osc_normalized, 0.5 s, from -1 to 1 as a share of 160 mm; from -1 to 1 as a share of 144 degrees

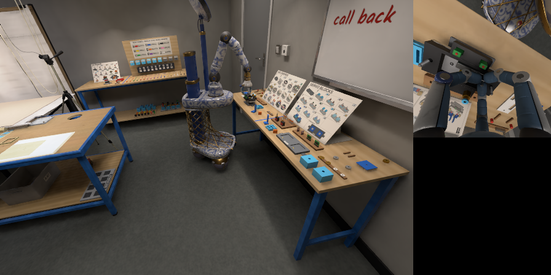R 364 49 792, 1 -2 -100, -36 93 -2, 6, tips 0 -10 133, 10 6 133, -10 6 134. Base. Camera 429 -1674 1392, -25 81 -53, 97 24 -9

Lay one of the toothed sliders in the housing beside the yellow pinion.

[-0.002, 0.004, -0.039, -0.013, -0.004, 0.000, 1.00, 0.000, 0.000, 0.000, 0.000, 0.000, 0.000, 0.000, 0.000, 0.000, 0.000, 0.000, 0.000]
